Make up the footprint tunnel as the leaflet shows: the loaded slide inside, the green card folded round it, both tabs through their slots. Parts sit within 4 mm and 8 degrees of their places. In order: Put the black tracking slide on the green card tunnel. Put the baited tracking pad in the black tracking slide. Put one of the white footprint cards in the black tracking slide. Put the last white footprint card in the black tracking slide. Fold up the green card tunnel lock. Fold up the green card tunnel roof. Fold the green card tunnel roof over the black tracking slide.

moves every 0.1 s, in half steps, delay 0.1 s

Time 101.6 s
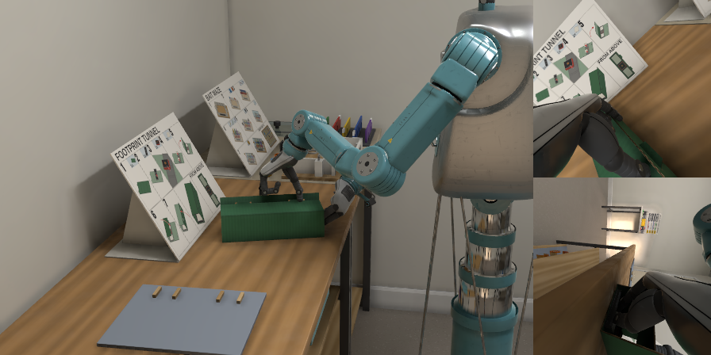C518 R526674691421561496495488401000t512539624i516558625m507544573e610622766 L504658700511599498598489482059t519506623i515408627m506456574e558619633

R503496506502496511500 L500454500t497503501
R504488504501496513500 L503454497t498502500e485484495
R510482502500496508500t502498500m499500501 L505456490i501494499
R515480502 L506462483i501490498
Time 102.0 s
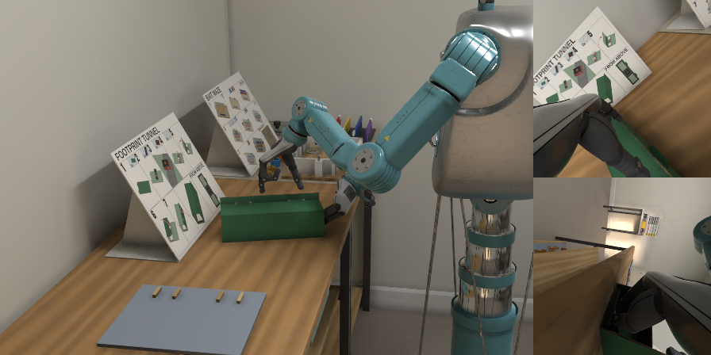C518 R526673692416555494499488401000t514537624i516558625m507544573e613623766 L504649700510599498598490483063t516510624i514408627m506456574e555617633

R527478502500502494500 L506466480i501490498
R537474504501506486500t500499500 L506468478
R542468510501506486500 L508466479
R542464518500504489500t500497500i500503500 L508468479i500499500
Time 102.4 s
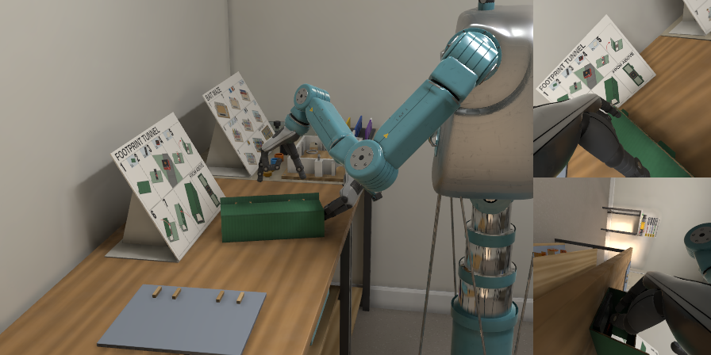C518 R532668692418558495497488401000t515536624i516558625m506544574e617624771 L505641696510599498598490483068t515510624i515398625m506456574e554615630

R538458532t500491500i499509500 L506474483
R535452541500502497500t500486500i499514500 L505482487
R534452542t500486500i499515500 L502490493
R531454539t500490500
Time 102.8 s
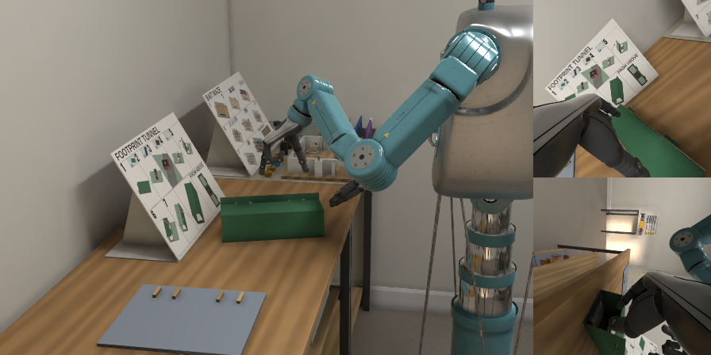C518 R542657700422562498494489401015t515526624i515568625m506544574e623622783 L507635692510599498598490483068t515510624i515397624m506456574e553614627

R523466531
R515478519
R508490509
L500500500
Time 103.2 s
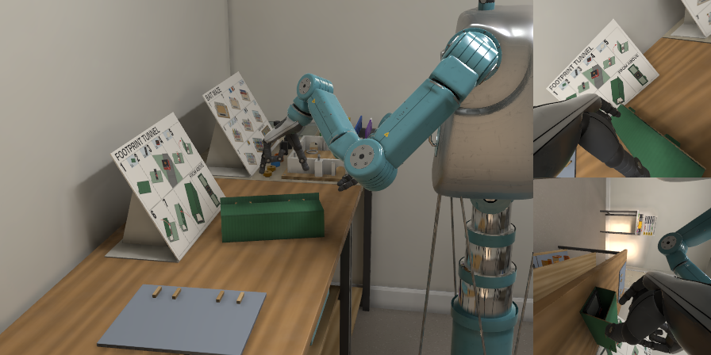C518 R546651705422562498494489401026t515519624i515575625m506544574e626620788 L507635692510599498598489483068t515510624i515397625m506456574e553614627

hold
hold
hold
hold
